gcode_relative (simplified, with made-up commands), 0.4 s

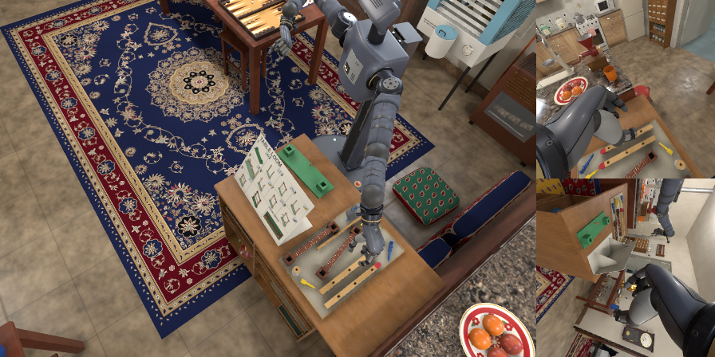R 438 -198 365, 79 21 -57, -26 97 0, 30, tips 15 16 124, 15 78 125, 6 43 74, -10 40 66, -21 39 60. L 500 825 391, 36 8 -93, 22 -98 0, 22, tips 15 -21 125, 15 -72 126, 6 -43 74, -10 -40 66, -22 -39 59. Base. Camera 932 1044 1499, -19 -46 -87, -95 32 4

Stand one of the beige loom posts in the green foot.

T1 G91 G1 X0.0 Y0.0 Z0.0 A0.0 B0.0 C0.0 S30.7
T2 G91 G1 X0.3 Y-0.4 Z-0.3 A0.0 B0.0 C0.0 S21.5
M100 (base) -0.7 0.0 4.7
